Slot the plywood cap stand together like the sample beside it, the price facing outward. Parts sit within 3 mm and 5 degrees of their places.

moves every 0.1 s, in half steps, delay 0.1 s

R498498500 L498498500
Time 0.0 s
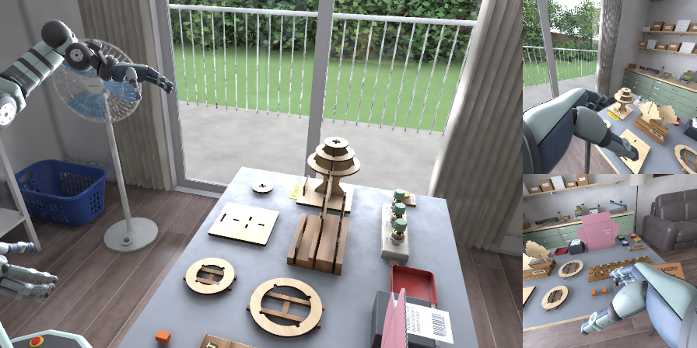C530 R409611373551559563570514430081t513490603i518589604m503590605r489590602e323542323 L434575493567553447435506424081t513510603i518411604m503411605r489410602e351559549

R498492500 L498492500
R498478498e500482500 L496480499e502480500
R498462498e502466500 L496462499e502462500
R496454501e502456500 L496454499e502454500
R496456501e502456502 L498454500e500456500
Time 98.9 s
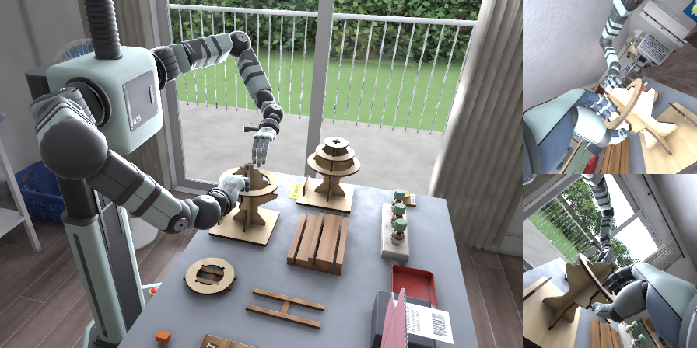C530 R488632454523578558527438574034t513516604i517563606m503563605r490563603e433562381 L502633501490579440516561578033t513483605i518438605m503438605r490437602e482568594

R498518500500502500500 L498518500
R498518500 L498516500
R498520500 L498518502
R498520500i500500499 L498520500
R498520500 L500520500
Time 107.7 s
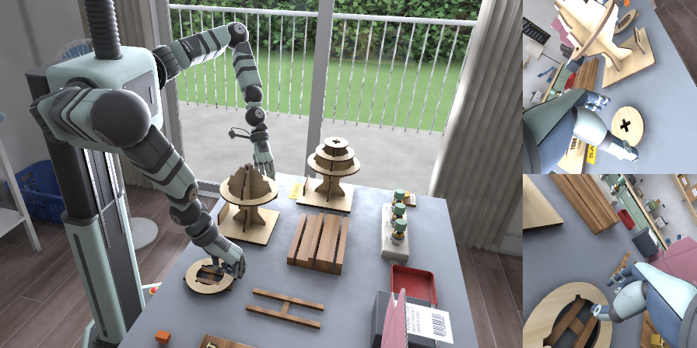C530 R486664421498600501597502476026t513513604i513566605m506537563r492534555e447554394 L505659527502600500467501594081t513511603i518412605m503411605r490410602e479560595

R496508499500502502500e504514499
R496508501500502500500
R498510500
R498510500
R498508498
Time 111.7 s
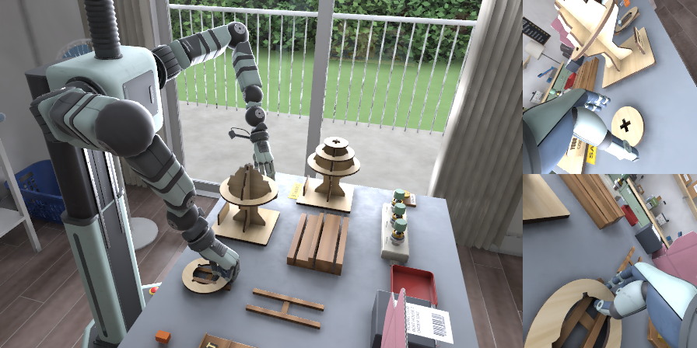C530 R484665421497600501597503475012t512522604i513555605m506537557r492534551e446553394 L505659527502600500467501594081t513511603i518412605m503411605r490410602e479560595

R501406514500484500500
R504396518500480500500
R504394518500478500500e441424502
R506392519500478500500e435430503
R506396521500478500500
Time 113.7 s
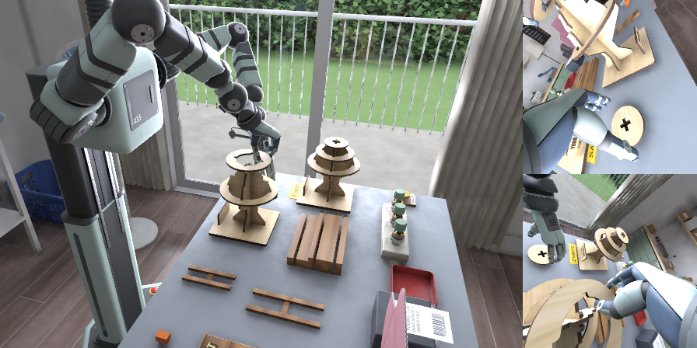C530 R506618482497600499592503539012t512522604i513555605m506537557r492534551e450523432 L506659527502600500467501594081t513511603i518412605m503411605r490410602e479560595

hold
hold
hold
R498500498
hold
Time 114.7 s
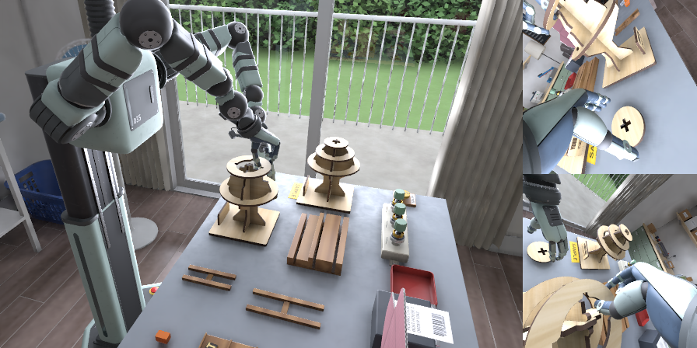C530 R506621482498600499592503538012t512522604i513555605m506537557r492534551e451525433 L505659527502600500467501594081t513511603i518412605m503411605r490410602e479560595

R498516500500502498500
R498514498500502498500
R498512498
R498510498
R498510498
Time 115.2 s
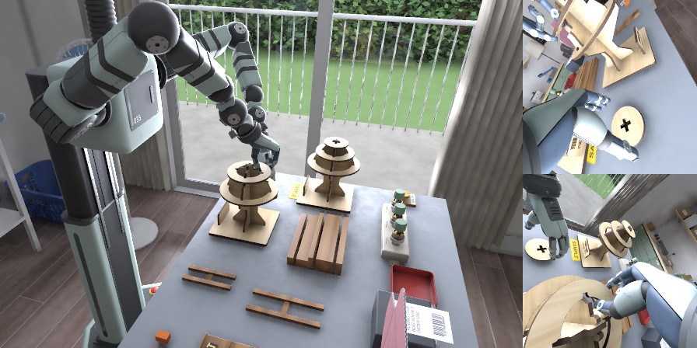C530 R507625482498600498593502537012t512522604i513555605m506537557r492534551e453527435 L505659527502600500467501594081t513511603i518412605m503411605r490410602e479560595

hold
R498502498
R498500498
hold
hold
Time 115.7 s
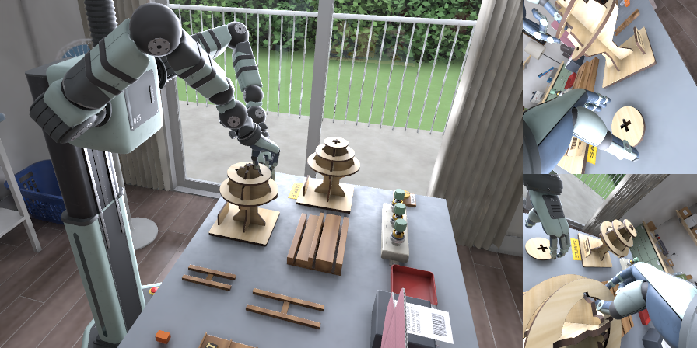C530 R507626482498600498593502537012t512522604i513555605m506537557r492534551e454528435 L505659527502600500467501594081t513511603i518412605m503411605r490410602e479560595

hold
R497498496
hold
R495500497
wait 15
Rt501507498i501492498
R498500498t500499500i500499500
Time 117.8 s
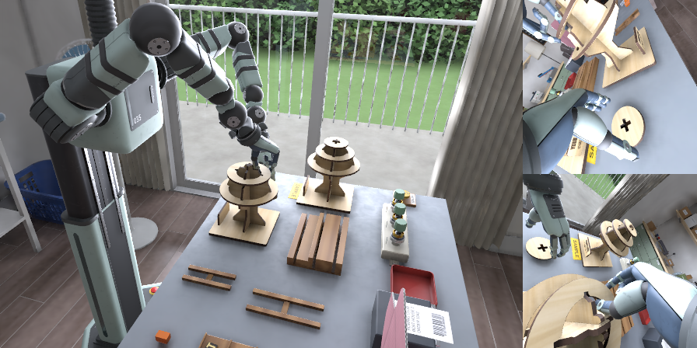C530 R506627482498600498593502537012t512522604i513555605m506537557r492534551e454527435 L505659527502600500467501594081t513511603i518412605m503411605r490410602e479560595

Ri500501500
L498502498
R497500496t500499500i500501500 L497514496
R498496498i500501500 L495528495502502502500
R500474498t500496500i500504500 L497532496
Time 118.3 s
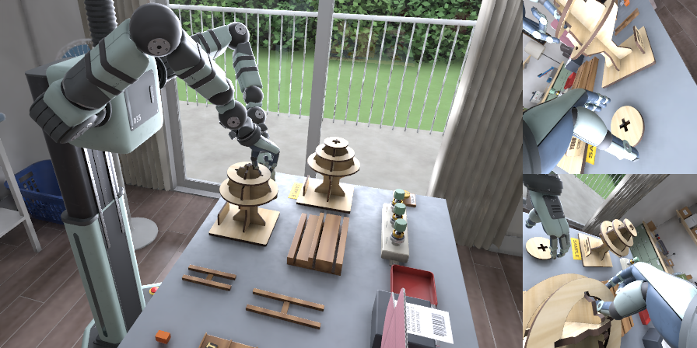C530 R506627482498600498593502537015t512520604i513558606m506537557r492534551e454528435 L505661527502600500467500594081t513511603i518412605m503411605r490410602e481561593

R500452498 L498528498
R489446496502494500500t500498500m500500501r500500501 L496520499
R474454493502486500500m500500503r500500503 L496516499
R460474484504476497500m500500504r500500504 L498508498
R450490477504470497500
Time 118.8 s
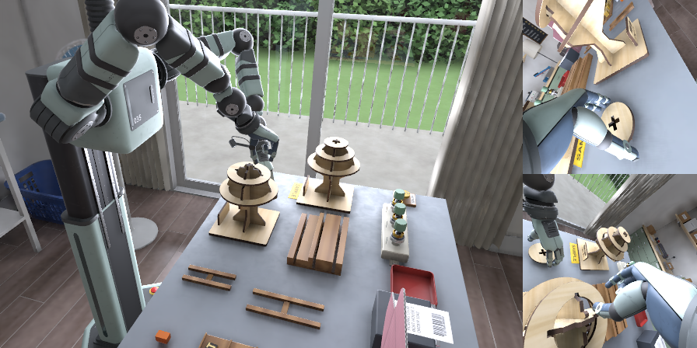C530 R504616481499600499590502543020t512517604i513562606m506537559r492534552e446521428 L505668526501600501468499595081t513511603i518412605m503411605r490410602e484565591

R453498481504474497500m500500502r500500502
R464500485502480500500
R480500492500488500500m500500501
hold
R496498501
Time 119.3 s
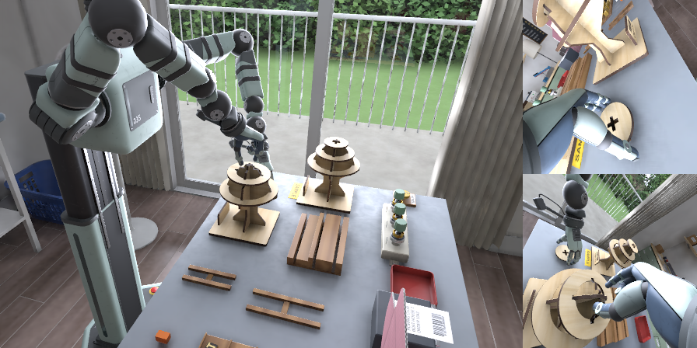C530 R495616477500600501581499559020t512517604i513562606m506537562r492534555e443521421 L505668526501600501468499595081t513511603i518412605m503411605r490410602e484565591

hold
hold
hold
L497498496
L497498496
hold
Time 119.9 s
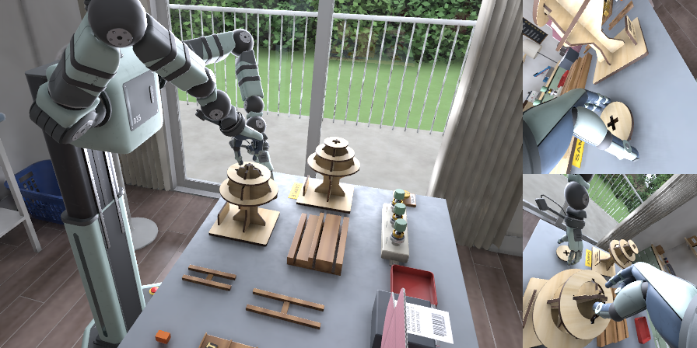C530 R495616478500600501581499559020t512517604i513562606m506537562r492534555e443521421 L505668526501600501468499595081t513511603i518412605m503411605r490410602e484565591

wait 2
Rt500497501i500503500m499500503r500500501
Rt500490502i501512501m499503517r500499510
Rt500480501i502520500m498521536r499506530
Rt501477499i504522499m497541539r497534545
Rt501482497i504515498m499549526r498550537 L498498498
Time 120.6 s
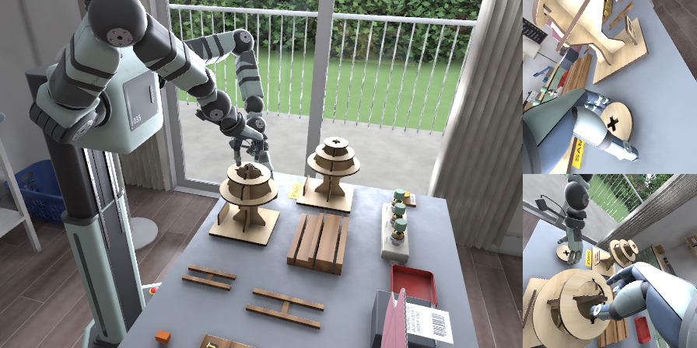C530 R495616478500600501581499559045t512503606i514577607m504545589r491533575e443521421 L505668526501600501468499595081t513511603i518412605m503411605r490410602e484565591

Ri503509498m500532508r499546518
Rm501518500r500529502
Rr500514498
hold
hold
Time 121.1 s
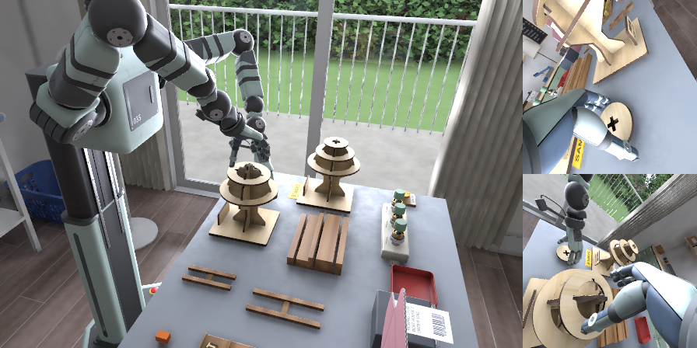C530 R495616478500600501581499559081t513490603i518589604m503589605r490588603e443521421 L505668526501600501468499595081t513511603i518412605m503411605r490410602e484565591

R498518498t500501501i500499501m500499500r500499500 L498500500500500498500t500494502i500501501m500501500r500501500
R498536498r500499500 L498502500t500490502i500505501m500504500r500504500
R498538500e526528497 Lt500491501m500505500r500505500
R498528500 Li500505500
R496520499 Lt500497500i500504500m500505500r500504500
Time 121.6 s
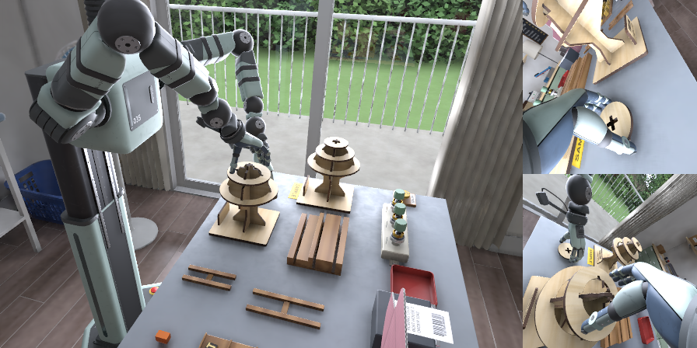C530 R495622478500600501581500559081t513491604i518588605m503588605r490588602e447525421 L505669526502600501468500595073t513502605i518417606m503415605r490414602e484565591

R495516497 L496498499t500496500m500505500r500504500
R496516499 Lt500501500i500499500r500504500
R498516498 Lt500499500i499500500m500499500r500504500
R498518498 Lt500493501i500504501m500501500r500505500
R498516498m500499500 Lt500484501i500508501m500503500
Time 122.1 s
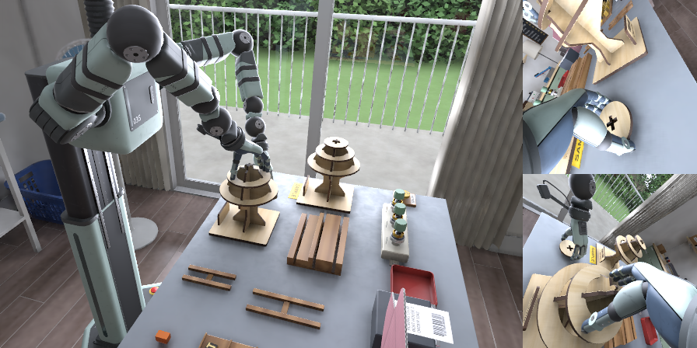C530 R495626478500600501581499559081t513491604i518588604m503589605r490588602e450528421 L505669526502600501468500595071t513502604i517419605m503418605r490420602e484565591

R495514497500500500500 Lt500481500i500510501m500506500
Lt500482500
Li499510501m500506500
Lr500503500
Rm500499502
hold
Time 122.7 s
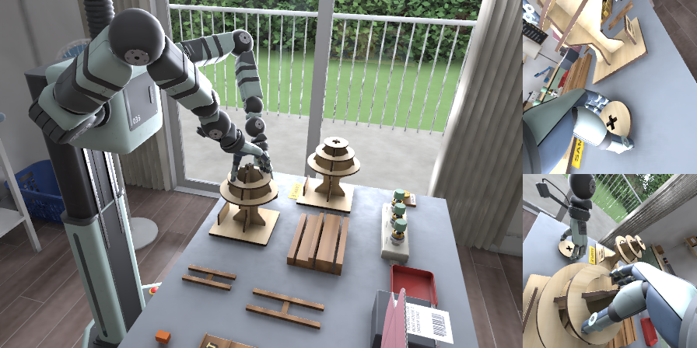C530 R495627478502600502581497559081t512490603i518588604m503588605r490588602e450528421 L505669526502600501468500595068t513499605i517420606m503418605r489422602e484565591

hold
Rt500502500 L500500500
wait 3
Rm500498501
Rt501502500
Rt501503500
Lt498483500
Rt501504501m500497502
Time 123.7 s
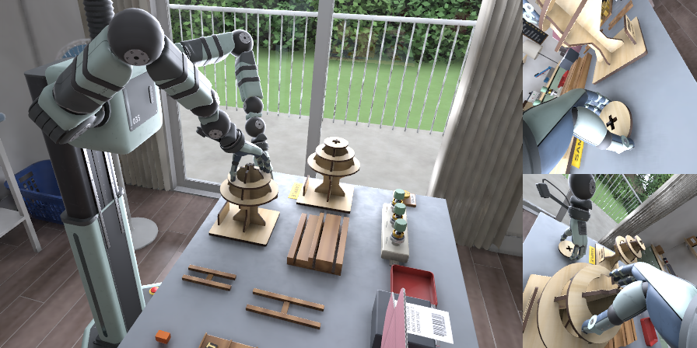C530 R495627478502600502581497559081t513491603i518588604m503589605r490588602e450528421 L505669526502600501468500595068t513499605i517420606m503418605r489422602e484565591

Rt501505501
hold
hold
Rt501504501m500496501
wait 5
Rm500496501
hold
Lt501483500r501503500
Rm500495501
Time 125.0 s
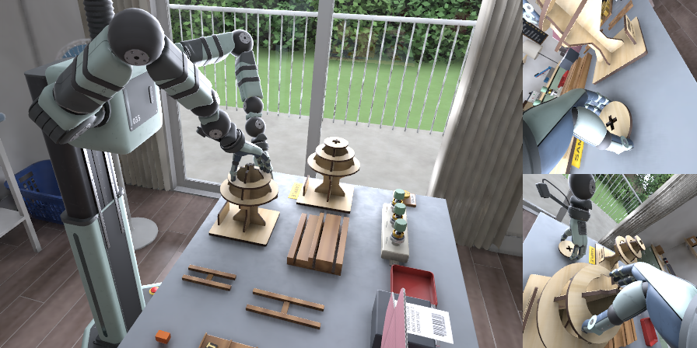C530 R495627478502600502581497559081t513491603i518588604m503589605r490588602e450528421 L505669526502600501468500595067t512499605i517420606m503418605r489421602e484565591

hold
hold
hold
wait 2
R495484497 L500476498
R495454495m499496502 L499450496e481474518
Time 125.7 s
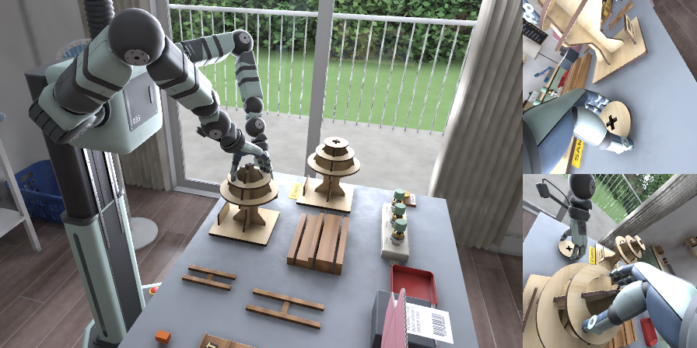C530 R495626478501600501581498559081t513494603i518588604m503586606r490588602e449527421 L505667526502600501468500595067t513499605i517420606m503418605r490422602e483564592

R497428486504498497500t500499500m500500501 L495426495500504500500
R492424471509496492500t499497500m500503499 L492410491500508500500
R490448443515492485500t499496500 L491400487500510500500
R491478418522490477500m500502499 L493398485500512500500
R492498410523490475500 L496402482502512500500
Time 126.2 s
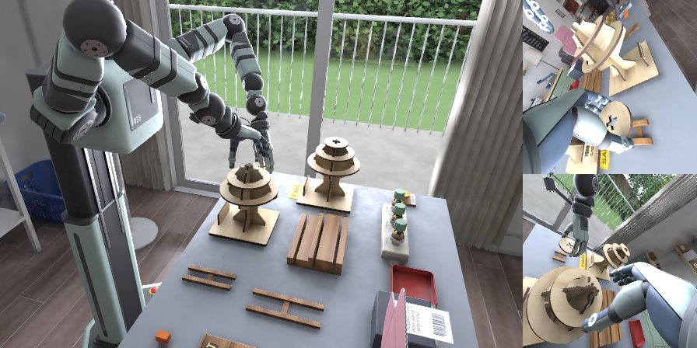C530 R494611467512599512576483562081t513491604i518588604m503587605r490588602e434526403 L504643524502600500474501597067t513499605i517420606m503418605r490422602e474551597

R494500409523488475500m500501500 L496402482502512500500
R492500412525488474500 L494402481500512502500
R490498412525488474500 L490404473500512502500e482456489
R490498412523488475500 L486416454500512500500e498456472
R493498414523488475500e427584452 L484434434500514500500e515454452
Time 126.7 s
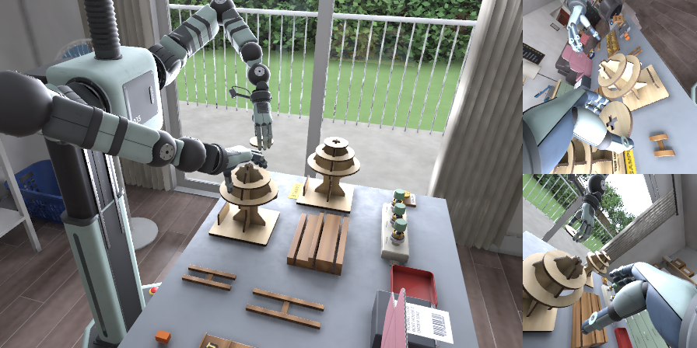C530 R493611444532588536562452562081t512491604i518588604m503588605r490588602e412547377 L503618516502600500485500599067t513499605i517420606m503418605r490422602e469538595

R494500422522490477500e442572467 L483458416500514500500
R495502436516492480500 L483476406500512500500
R497500464510496488500 L480490402500510500500
L480498404498510500500
L479502408498510500500
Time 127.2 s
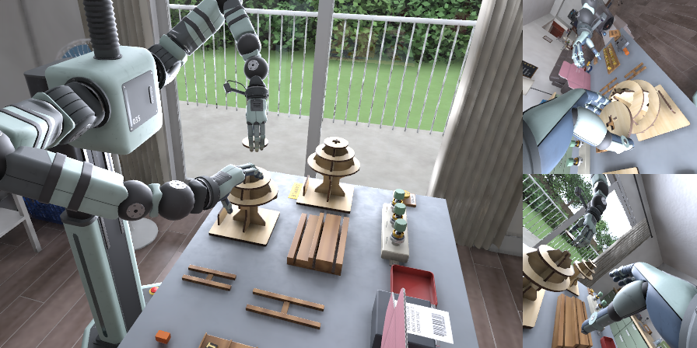C530 R493611430541577548551436558081t512491604i518588604m503588605r490588602e403559372 L498612491502600500496500600067t513499605i517420606m503418605r490422602e477529574

L481506416498510500500
L486520442
L492530469500504500500
L496522493
R499498504 L500508502
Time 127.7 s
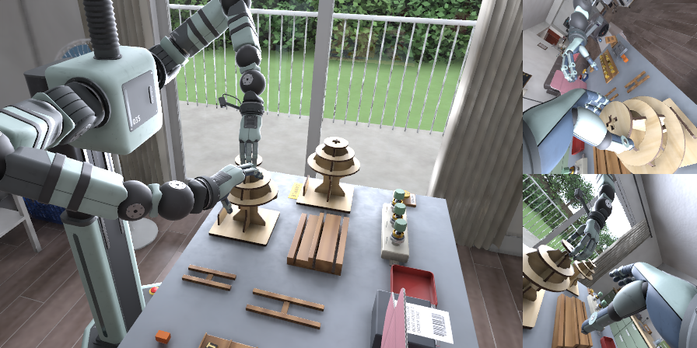C530 R493611431541577548551437558081t512491604i518588604m503588605r490588602e403559372 L495617477501600501502499600067t513499605i517420606m503418605r490422602e483530559

hold
hold
hold
hold
R498500502 L499498504t499483500r500504500
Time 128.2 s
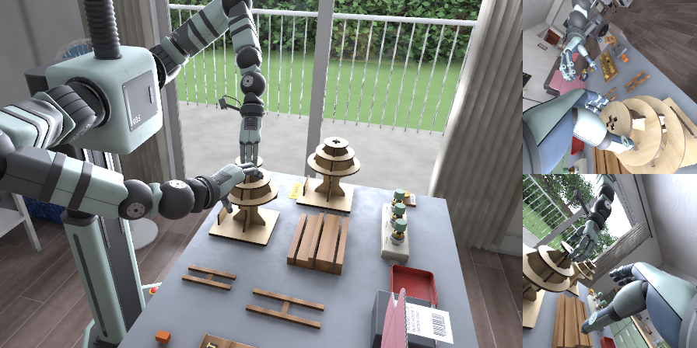C530 R493611431541577548551437558081t512491604i518588604m503588605r490588602e403559372 L495617477501600500502500600067t513499605i517420606m503418605r490422602e483530559

R499500504
L497500507
L497500505
hold
hold
L498500500
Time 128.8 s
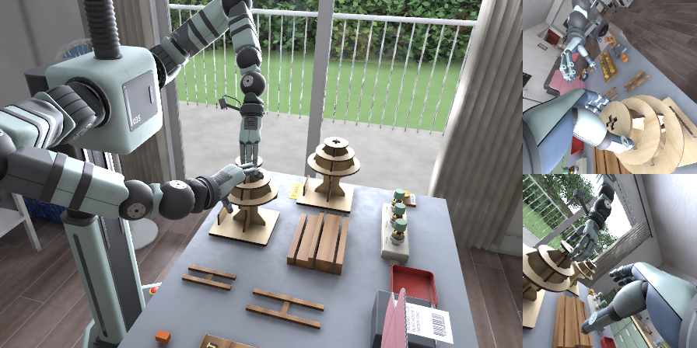C530 R493611431541577548551437558081t512491604i518588604m503588605r490588602e403559372 L495617477501600500502500600067t512499605i517420606m503418605r489422602e483530560

L498504498
L498506498
L498504500
L498504502
L499506504
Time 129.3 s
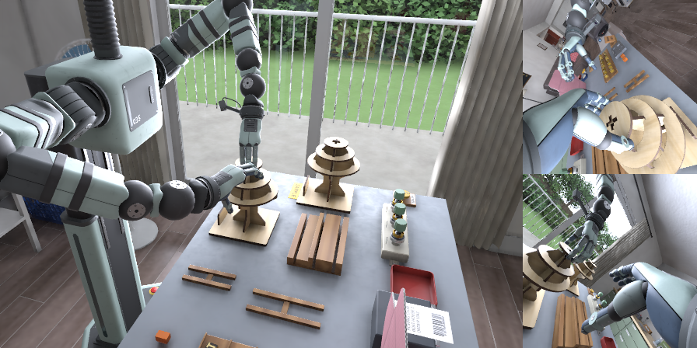C530 R493611431541577548551437558081t512491604i518588604m503588605r490588602e403559372 L495618476501600500502500600067t512499605i517420606m503418605r489422602e484531559

L499508504
L499512504
L498498502500500500500
L498494502
hold
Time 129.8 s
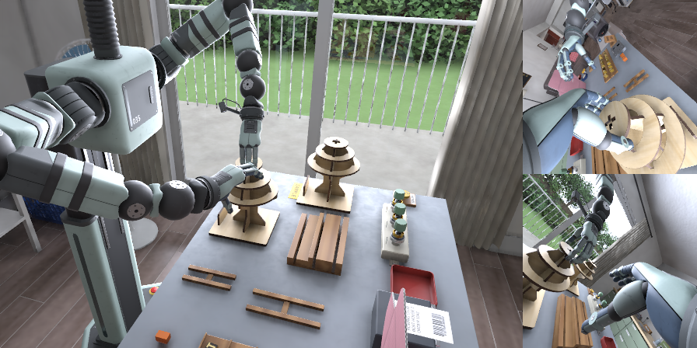C530 R493611431541577548551437558081t512491604i518588604m503588605r490588602e403559372 L495618476502600500502500600067t512499605i517420606m503419605r489422602e484531558

hold
hold
hold
L499498504498500500500
L499498506488500500500
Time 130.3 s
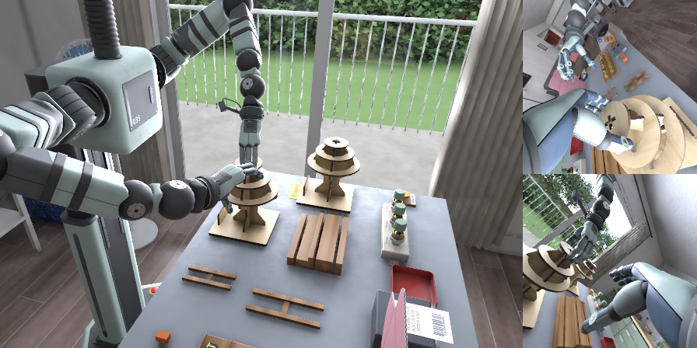C530 R493611431541577548551437558081t512491604i518588604m503588605r490588602e403559372 L495618476501600500502500600067t512499605i517420606m503419605r489422602e484531559

L498498509482500502500
L498500509486500501500
hold
L498502500
L498504498
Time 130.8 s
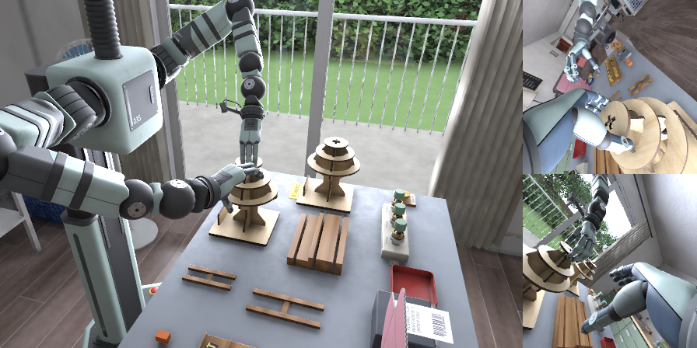C530 R493611431541577548551437559081t512491604i518588604m503588605r490588602e403559372 L495619477501600490502510600067t512499605i517420606m503419605r489422602e485534564

L498506500
L498506502
L499508504
L499512504
L498512502
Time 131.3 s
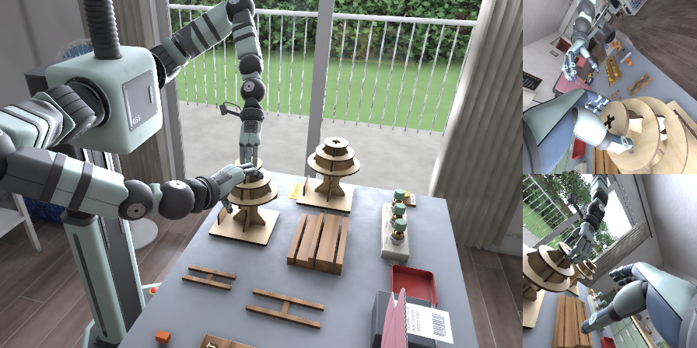C530 R493611431541577548551437558081t512491604i518588604m503588605r490588602e403559372 L495621477501600491502509600066t512498605i517421606m503419605r489422602e486535563

L498510502t501485500i499509500m501505500r501504501
L498510502
L498508502
hold
hold
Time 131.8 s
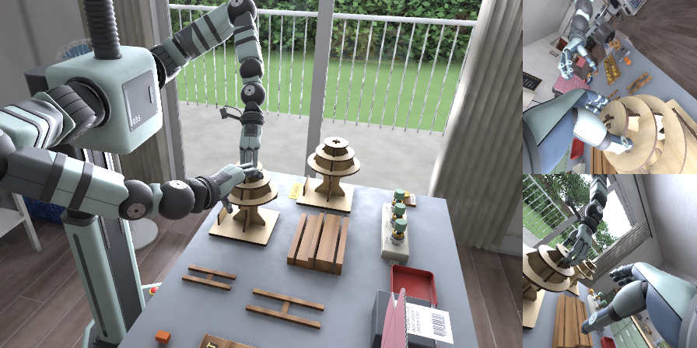C530 R493611431541577548551437558081t512491604i518588604m503588605r490588602e403559372 L495623477501600490502510600065t512498605i517421605m504419605r490422603e487536563

L498504502t502486500i499508501r500503500
Lt501493500i499504500m500502500r500501500
L498504502t499500500i500499500m500499500r500499500
L498504502t500501500
Lt500501500m500499500r500499500
Lt500501500i500499500m500498500r500499500
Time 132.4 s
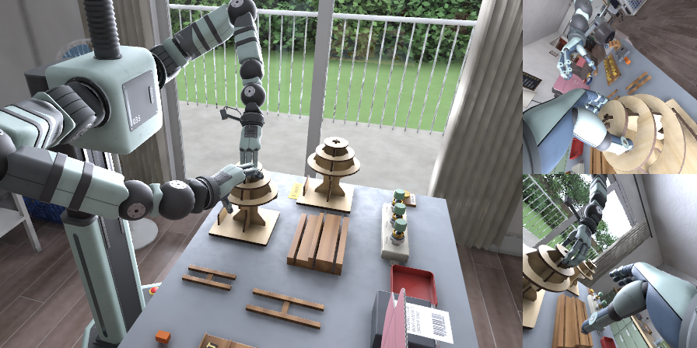C530 R493611431541577548551437558081t512491604i518588604m503588605r490588602e403559372 L495624477501600491502509600068t512499604i517419605m504419605r490421603e487537563

L496494503t500502500i500499500r500498500
L496470503t500506500i500495500m500495500r500495500
L499446506498500500500t500510499m500493500r500493500
L512442528490496500500t501508499i500495499r500493500
L525454554479494498500t501505499i500496499r500494500
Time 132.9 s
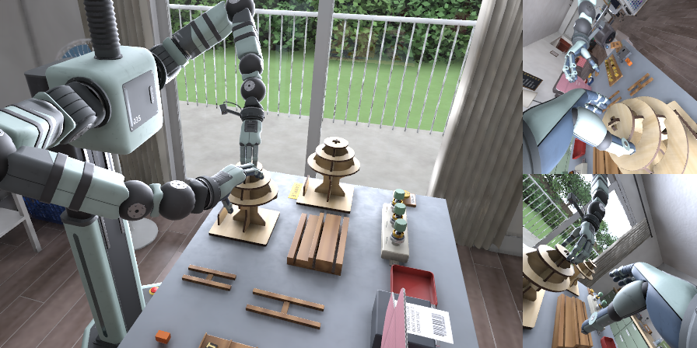C530 R493611431541577548551437558081t512491604i518588604m503588605r490588602e403559372 L496616478501599489502511599081t512508604i517414605m504412605r490415603e483533568

L538472578471492498500
L545486589465490497500
L547494590463490497500
L547496590463490497500i500501500e452586604
L545496589465490497500
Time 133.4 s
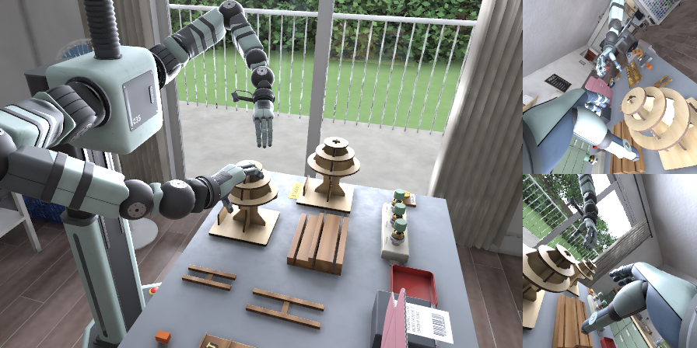C530 R493611431541578548551437559081t512491604i518588604m503588605r490588602e403559372 L507611498505592461494539592081t513510603i517410604m504410605r490410603e472550599

L544496587465490497500
L540496577469490496500
L531498561475492497500
L517498535485496499500
hold
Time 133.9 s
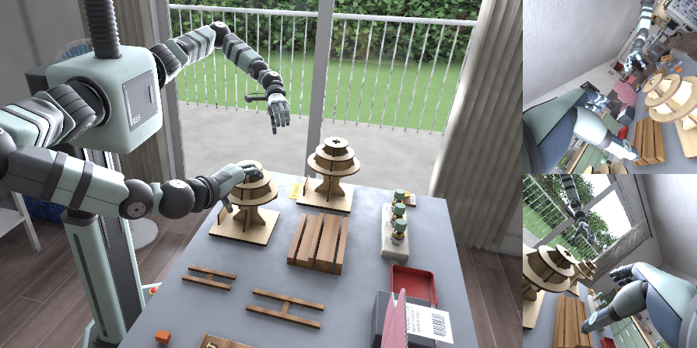C530 R493611431541578548551437559081t512491604i518588604m503588605r490588602e403559372 L518610518512577438489563577081t513511603i517411604m504410605r490410603e462564611

hold
hold
hold
hold
hold
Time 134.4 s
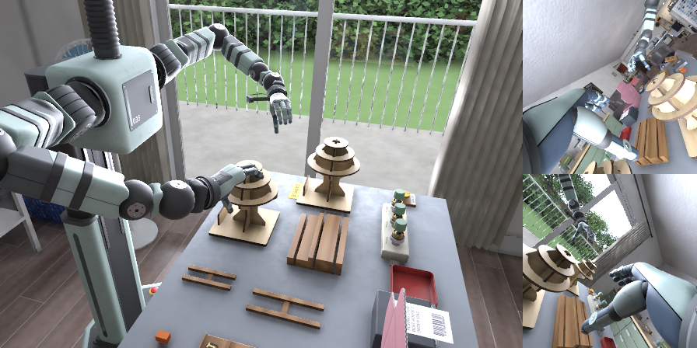C530 R493611431541578548551437559081t512491604i518588604m503588605r490588602e403559372 L518610518511577437489564576081t513511603i517411604m504410605r490410603e462564611

L496498499
hold
hold
hold
hold
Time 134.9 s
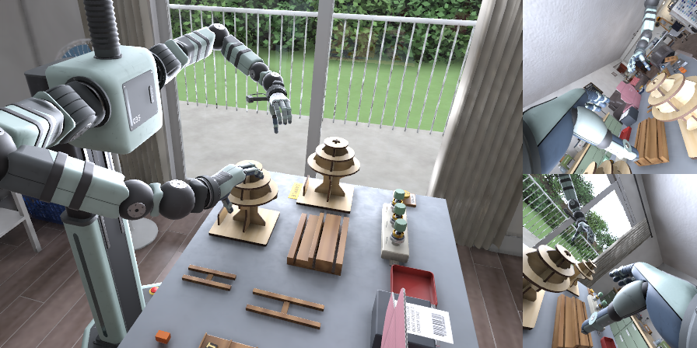C530 R493611431541577548551437559081t512491604i518588604m503588605r490588602e403559372 L518609518511577437489564576081t513511603i517411604m504410605r490410603e462564611

hold
hold
hold
hold
hold
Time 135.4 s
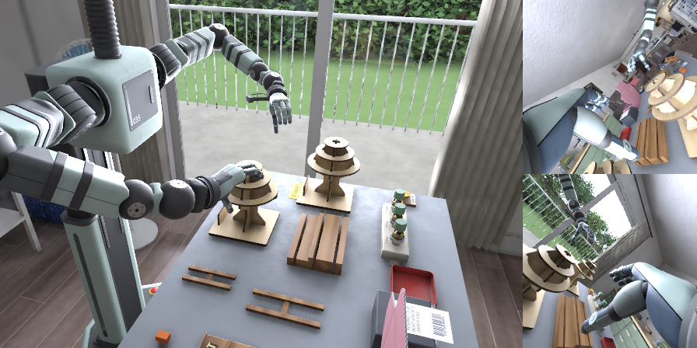C530 R493611431541577548551437559081t512491604i518588604m503588605r490588602e403559372 L518609518511577437489564576081t513511603i517411604m504410605r490410603e462564611

hold
hold
hold
hold
hold
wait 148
done
